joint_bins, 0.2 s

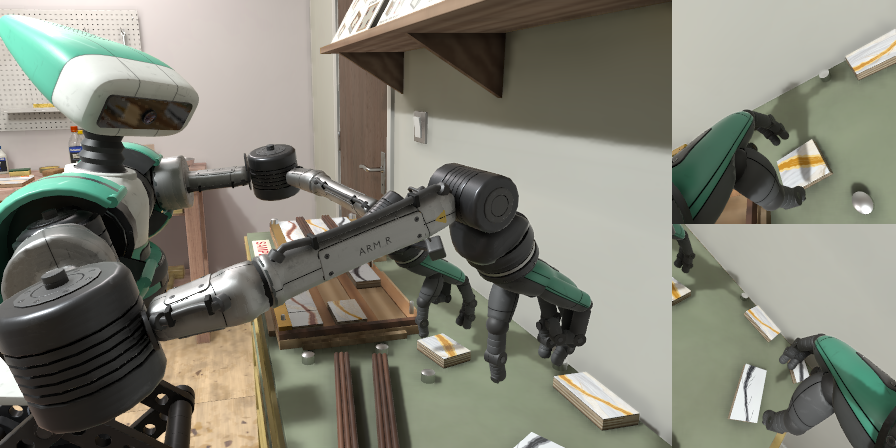R joints 115 80 -91 92 96 -67 -4, 550 -417 171, 0 1 -100, 96 28 0, 65, tips 15 7 124, 24 87 125, 6 87 125, -10 41 66, -21 39 60. L joints 107 -5 -99 67 63 -82 90, 587 -121 73, 0 0 -100, -97 -25 0, 65, tips 15 -7 124, 24 -87 126, 6 -87 126, -10 -40 66, -21 -39 59. Torso joints 203. Base. Camera 242 -888 463, 20 95 -25, 98 -22 -2

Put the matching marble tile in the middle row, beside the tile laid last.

128 128 128 128 128 128 128 173 128 128 128 128 128 128 128 128 128 128 128 128 128 128 128 128 128 128 129 128 128 129 176 128 128 128 128 128 128 128 128 128 128 128 128 128 128 128 128 128 128 128
